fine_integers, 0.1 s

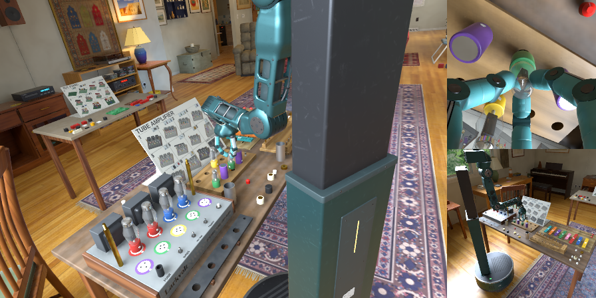R 427 -8 99, 1 -1 -100, -49 87 -2, 14, tips 0 -16 152, 15 9 153, -11 6 152. Base. Camera -458 447 627, 80 -39 -45, -49 -86 -12
42661,-756,9947,-7981,30353,-253,1425,0,-1577,15239,1524,880,15257,-1118,646,15167,0,0,0

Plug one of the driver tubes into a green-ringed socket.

41944,-372,13387,-9044,30042,-249,0,0,129,14383,-651,-448,13899,793,-503,13893,-1,-1,2
